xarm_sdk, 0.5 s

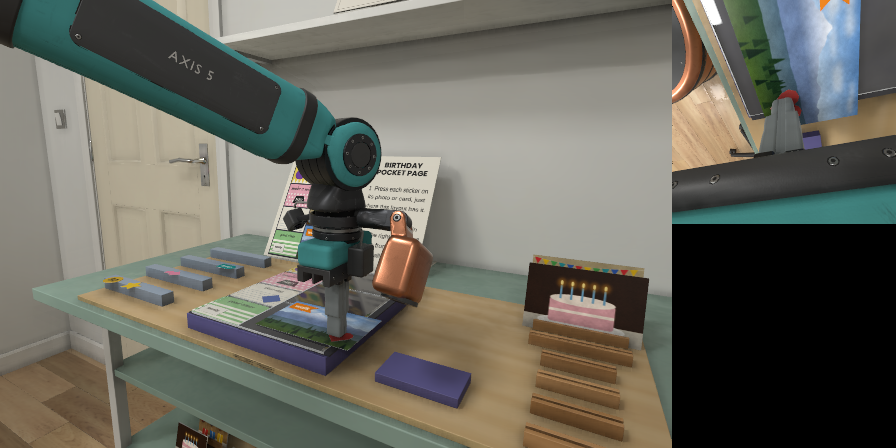R 472 -336 56, 0 0 -100, 96 -27 0, 0. Camera -8 -464 288, 95 26 -19, 26 -97 0
arm.set_servo_cartesian([471.6, -336.2, 56.1, -179.8, -0.1, 74.1])
arm.set_gripper_position(0)

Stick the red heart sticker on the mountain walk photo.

arm.set_servo_cartesian([471.8, -335.4, 49.8, -179.9, -0.1, 74.1])
